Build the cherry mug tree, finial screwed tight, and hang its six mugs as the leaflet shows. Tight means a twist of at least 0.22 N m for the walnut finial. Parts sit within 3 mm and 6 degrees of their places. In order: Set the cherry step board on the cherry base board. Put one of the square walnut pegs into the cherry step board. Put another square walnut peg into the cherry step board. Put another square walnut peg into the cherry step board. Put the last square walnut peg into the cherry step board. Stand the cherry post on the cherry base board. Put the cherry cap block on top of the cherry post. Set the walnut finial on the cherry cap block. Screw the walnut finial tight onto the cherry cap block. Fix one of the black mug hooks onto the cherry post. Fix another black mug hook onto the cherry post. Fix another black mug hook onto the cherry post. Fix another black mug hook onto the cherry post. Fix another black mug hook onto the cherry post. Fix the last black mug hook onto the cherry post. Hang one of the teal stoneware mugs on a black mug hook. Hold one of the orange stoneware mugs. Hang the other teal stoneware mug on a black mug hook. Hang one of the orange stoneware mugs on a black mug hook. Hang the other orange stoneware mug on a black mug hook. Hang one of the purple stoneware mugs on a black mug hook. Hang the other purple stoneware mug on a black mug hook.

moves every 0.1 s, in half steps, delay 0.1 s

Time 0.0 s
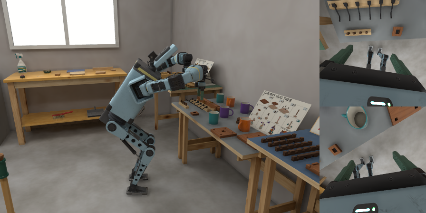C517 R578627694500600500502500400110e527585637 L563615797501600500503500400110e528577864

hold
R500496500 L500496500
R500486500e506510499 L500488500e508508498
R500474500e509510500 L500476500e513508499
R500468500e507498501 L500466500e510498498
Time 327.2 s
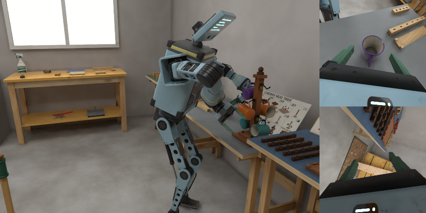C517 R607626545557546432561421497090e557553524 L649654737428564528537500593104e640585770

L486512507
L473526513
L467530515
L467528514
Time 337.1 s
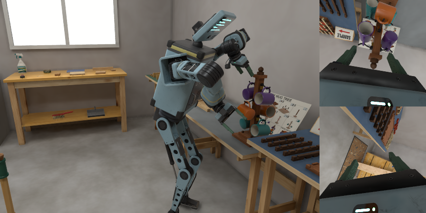C517 R607626545557546432561421497090e557553524 L632563610561576520469500595090e633511666

L497474512e486470518
hold
hold
hold
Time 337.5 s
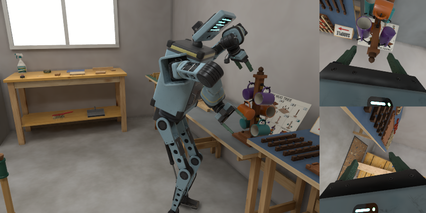C517 R607626545557546432561421497090e557553524 L631560611561576520469500595090e631507668

L500498500
hold
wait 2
L499498498
hold
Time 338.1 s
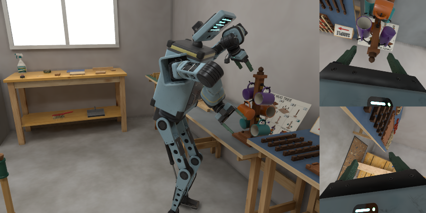C517 R607626545557546432561421497090e557553524 L631559611561576520469500595090e631507668

L500500500
hold
hold
hold
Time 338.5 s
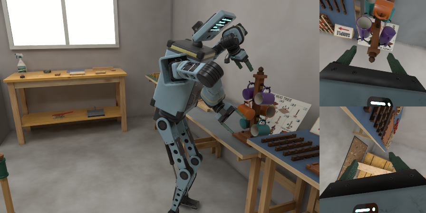C517 R607626545557546432561421497090e557553524 L631559611561576520469500595090e631507668

hold
hold
hold
hold
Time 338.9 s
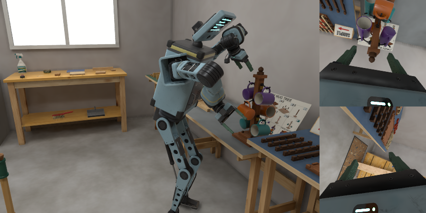C517 R607626545557546432561421497090e557553524 L631559611561576520469500595090e631507668

done
